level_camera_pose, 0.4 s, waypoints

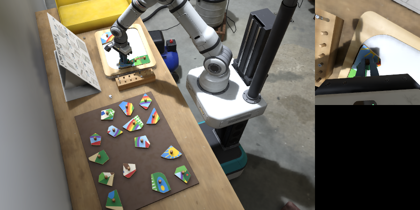R -202 1164 1182, 1 100 1, -73 0 68, 11. Base. Camera 2078, -1 80 60, 100 1 0
R450791546501600501427500568011 B500500500

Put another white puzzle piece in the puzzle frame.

R450793545501600501427500568000
